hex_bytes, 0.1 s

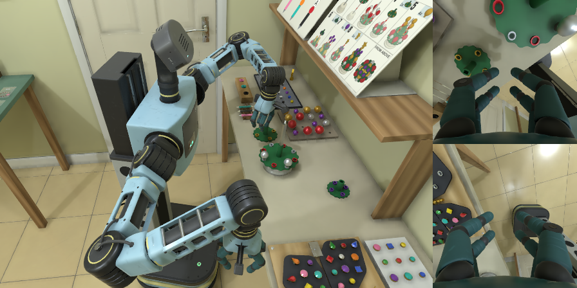R 54 662 338, 0 100 0, -99 0 16, 36, tips 19 -26 131, 19 26 131, -19 26 131, -19 -26 131. L 177 698 926, -10 99 3, -60 -3 -80, 18, tips 19 17 131, 19 -17 131, -19 -17 131, -19 17 131. Base. Camera 1601, 0 65 76, 100 0 0

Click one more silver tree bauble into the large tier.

800800800800800800AD78008008008008008008008008008008008008577B27FE7C780E5A2D7F800800800800800800800800800800800800800800800
